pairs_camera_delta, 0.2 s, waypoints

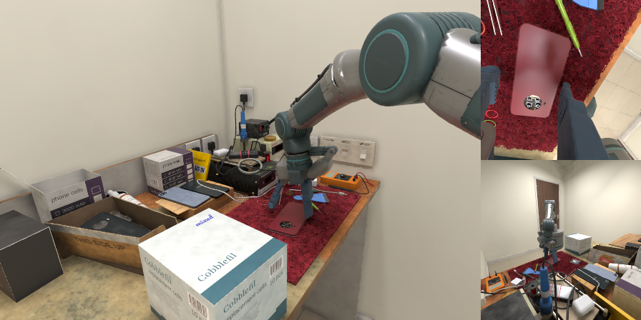R 182 144 769, 19 95 25, 85 -3 -53, 90. Camera 442, -5 -94 -33

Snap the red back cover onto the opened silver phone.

position x=-1 y=-30 z=-13 rotation rx=+4.3 ry=-1.6 rz=+1.6
